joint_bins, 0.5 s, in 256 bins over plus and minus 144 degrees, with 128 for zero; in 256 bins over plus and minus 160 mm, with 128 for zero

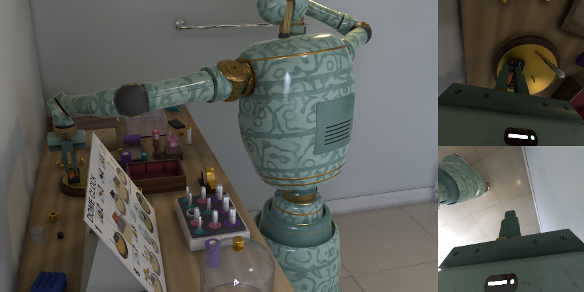R joints 122 75 -82 114 -131 145 -74, 424 -375 1031, -1 1 -100, 86 -52 -1, 0. L joints 134 90 -136 75 121 -88 -12, 399 654 800, 1 -1 -100, -37 -93 0, 13. Torso joints 213. Base. Camera -940 1104 1493, 71 -56 -42, -62 -79 1

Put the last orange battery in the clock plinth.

128 128 128 128 128 128 128 0 128 128 128 128 128 128 128 65 128 128 128 128
